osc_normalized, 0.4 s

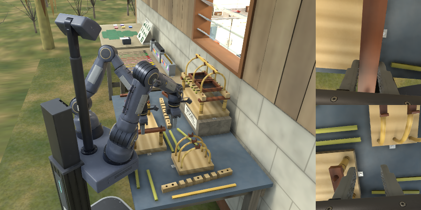R 402 -220 241, 0 0 -100, -50 -87 0, 41. L 301 -63 159, -1 0 -100, -50 -87 0, 29. Base. Camera -550 -1073 1093, 60 62 -50, 72 -69 1

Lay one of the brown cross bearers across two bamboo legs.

[0.000, 0.000, 0.000, 0.000, 0.000, 0.000, 0.26, 0.003, 0.003, -0.064, 0.000, 0.000, 0.000, 0.99, 0.000, 0.000, 0.000]
